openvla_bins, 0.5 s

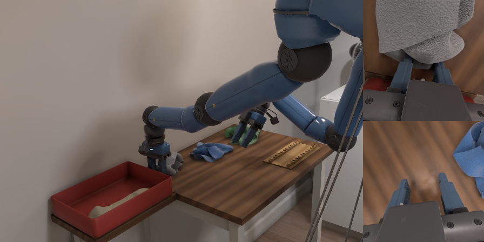R 219 77 1582, -47 88 5, -43 -28 86, 50. L -87 194 1553, 5 94 33, 80 16 -57, 37. Base. Camera 702, -5 -94 -33

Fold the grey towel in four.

128 128 128 128 128 128 135 128 128 128 128 128 128 80 128 128 128
